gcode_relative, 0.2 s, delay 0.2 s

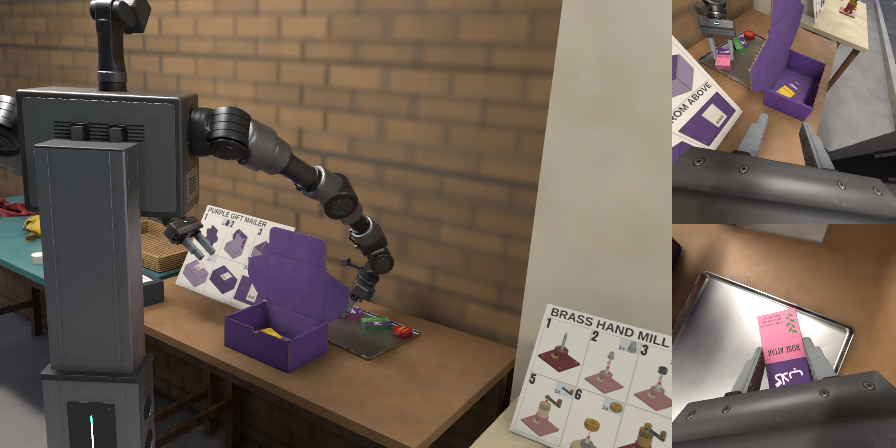R 443 -566 22, 7 49 -87, 99 -14 0, 51. L 342 -148 226, -33 -72 -61, -91 41 0, 45. Base. Camera -1390 -499 787, 97 -1 -25, 0 -100 5

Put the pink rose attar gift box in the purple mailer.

T1 G91 G1 X-6.5 Y-1.6 Z18.0 A0.1 B0.0 C-1.1 S41.2
